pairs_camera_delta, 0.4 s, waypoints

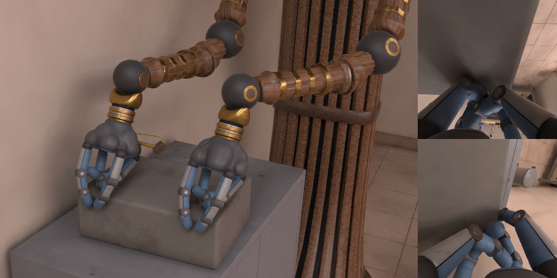R -245 134 1280, -24 97 -4, -84 -23 -49, 0, tips 0 37 115, 22 8 182, 4 24 183, 21 1 136. L -12 171 1214, -28 96 1, 88 26 39, 0, tips 0 -37 114, -20 -2 135, -15 -38 186, -31 -17 185. Camera 722, 3 -92 -38

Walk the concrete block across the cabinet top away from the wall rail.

R: position x=+22 y=-3 z=+17 rotation rx=+0.3 ry=-1.4 rz=-1.0 thumb thumb_x=+0 thumb_y=-2 thumb_z=+7 index index_x=-15 index_y=-13 index_z=-8 middle middle_x=-7 middle_y=-18 middle_z=-8 ring ring_x=+7 ring_y=-2 ring_z=-13 | L: position x=+26 y=-12 z=+34 rotation rx=-0.9 ry=-1.5 rz=+0.1 thumb thumb_x=+0 thumb_y=+3 thumb_z=+8 index index_x=-6 index_y=+3 index_z=-12 middle middle_x=+19 middle_y=+30 middle_z=-11 ring ring_x=+25 ring_y=+23 ring_z=-10
